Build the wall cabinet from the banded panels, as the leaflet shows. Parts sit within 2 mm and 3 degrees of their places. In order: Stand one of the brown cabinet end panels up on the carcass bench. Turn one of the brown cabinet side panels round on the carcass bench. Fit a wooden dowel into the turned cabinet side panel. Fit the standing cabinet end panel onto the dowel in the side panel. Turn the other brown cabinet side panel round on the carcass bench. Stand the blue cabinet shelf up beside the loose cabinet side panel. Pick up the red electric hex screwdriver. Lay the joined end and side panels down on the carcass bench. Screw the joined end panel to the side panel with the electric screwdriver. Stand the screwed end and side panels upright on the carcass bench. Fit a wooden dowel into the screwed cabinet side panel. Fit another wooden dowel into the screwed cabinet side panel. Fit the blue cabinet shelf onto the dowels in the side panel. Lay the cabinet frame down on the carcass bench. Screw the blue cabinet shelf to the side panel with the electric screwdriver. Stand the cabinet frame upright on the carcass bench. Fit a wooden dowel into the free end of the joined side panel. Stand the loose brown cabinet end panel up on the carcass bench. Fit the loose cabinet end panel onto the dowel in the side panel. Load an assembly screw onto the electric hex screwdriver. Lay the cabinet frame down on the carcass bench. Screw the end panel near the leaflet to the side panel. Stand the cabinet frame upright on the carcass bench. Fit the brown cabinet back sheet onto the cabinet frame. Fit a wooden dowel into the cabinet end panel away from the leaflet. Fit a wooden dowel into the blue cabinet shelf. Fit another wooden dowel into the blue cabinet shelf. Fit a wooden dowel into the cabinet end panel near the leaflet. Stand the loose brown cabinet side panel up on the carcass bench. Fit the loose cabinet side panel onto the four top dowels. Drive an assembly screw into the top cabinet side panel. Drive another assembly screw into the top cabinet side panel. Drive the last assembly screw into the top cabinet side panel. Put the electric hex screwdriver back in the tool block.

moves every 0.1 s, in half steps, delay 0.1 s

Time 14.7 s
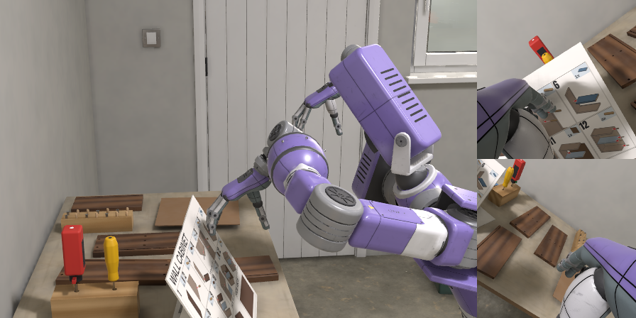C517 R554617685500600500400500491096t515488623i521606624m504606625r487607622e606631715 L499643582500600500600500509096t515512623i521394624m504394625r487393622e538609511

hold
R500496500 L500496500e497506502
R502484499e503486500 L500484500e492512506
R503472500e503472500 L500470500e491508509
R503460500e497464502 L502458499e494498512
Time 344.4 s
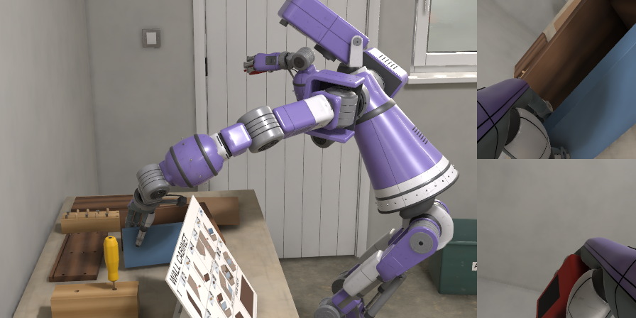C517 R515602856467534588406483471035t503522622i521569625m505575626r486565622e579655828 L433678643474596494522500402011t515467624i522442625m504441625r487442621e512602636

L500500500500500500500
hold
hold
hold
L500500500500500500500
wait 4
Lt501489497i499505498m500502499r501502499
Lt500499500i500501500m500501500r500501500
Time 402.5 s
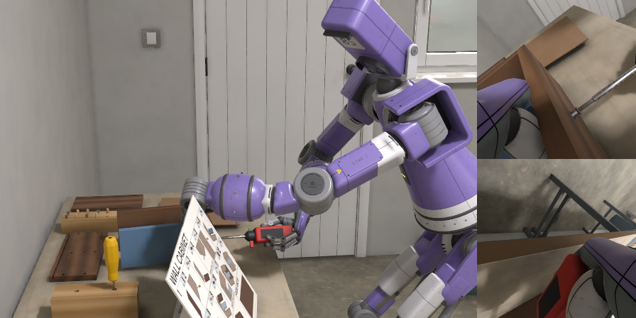C517 R518686664403513482522555419035t502521622i522567625m505574626r486566621e562660764 L471689652499600501516501401010t513466624i520441625m504441625r488442621e543636616

hold
hold
hold
hold
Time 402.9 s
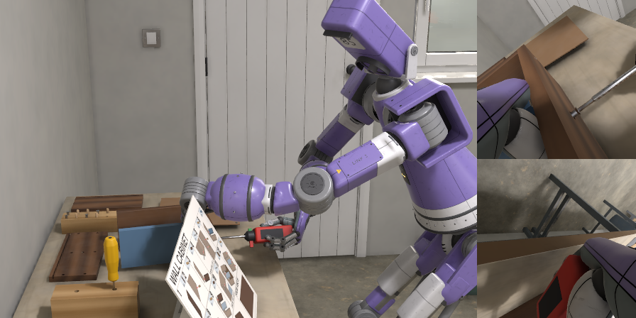C517 R518686664403513482522555419034t500521622i522566625m506574625r486566621e562660764 L471689652499600501516501401010t513466624i520441625m504441625r488442621e543635616

hold
L513534499
hold
hold
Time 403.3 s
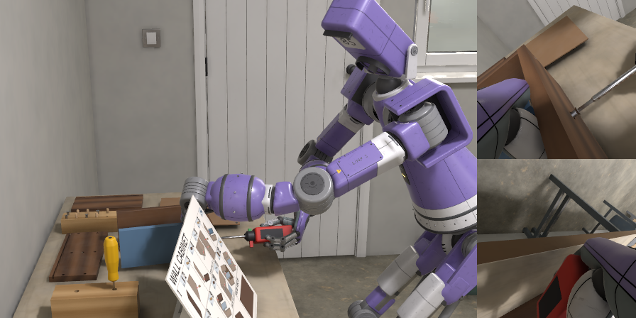C517 R518686664403513482522555419034t501521622i522566625m506574626r486566621e562660764 L471689652499600501516501401010t513466624i520441625m504441625r488442621e543635616

hold
hold
hold
hold
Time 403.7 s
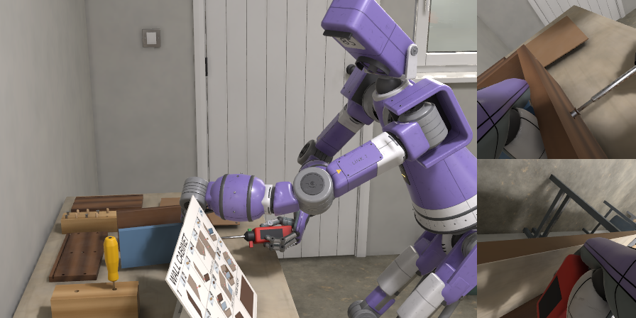C517 R518686664403513482522555420034t501521622i522566625m506574626r486566621e562660764 L471689652499600501516501401010t513466624i520441625m504441625r488442621e543635616

R473502500
hold
R471500499
hold
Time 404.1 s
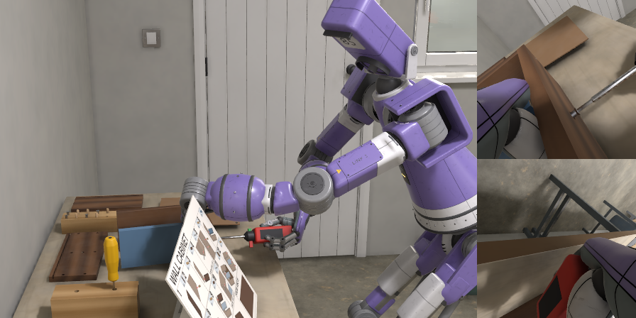C517 R518686664403514482523555419034t501521622i522566625m506574626r486566621e562660764 L471689652499600501516501401010t513466624i520441625m504441625r488442621e543635616

hold
hold
hold
R474500498
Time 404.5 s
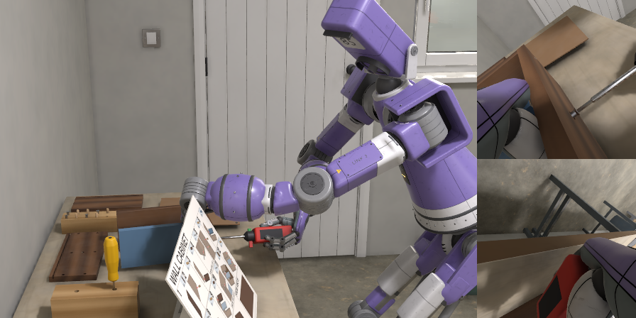C517 R517686664403514482523555420034t501521622i522566625m506574626r486566621e561660764 L471689652499600501516501401010t513466624i520441625m504441625r488442621e543635616

R474500498
hold
R473502500
hold
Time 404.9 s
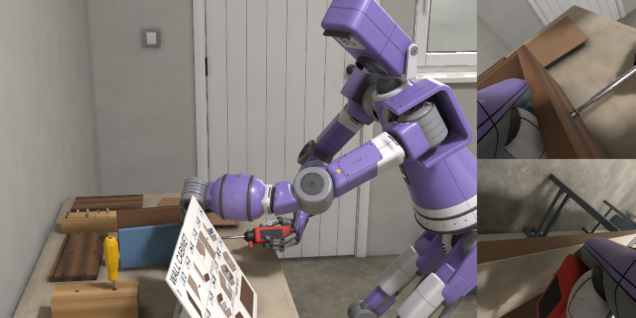C517 R517686664403513482522555419034t501521622i522566625m506574626r486566621e562660764 L471689652499600501516501401010t513466624i520441625m504441625r488442621e543635616

R471500499
hold
R473500500
hold
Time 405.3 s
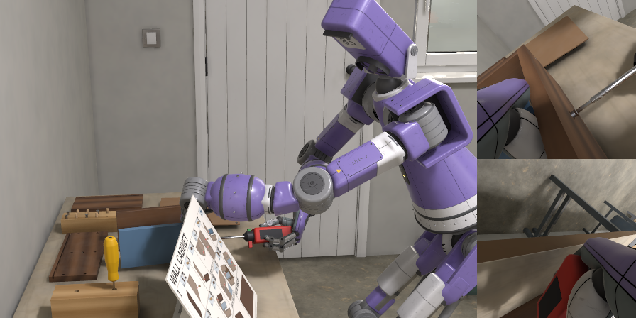C517 R517686664403513482522555420034t500521622i522566625m506574626r486566621e561660764 L471689652500600501516501401010t513466624i520441625m504441625r488442621e543635616

hold
R473502500
hold
hold
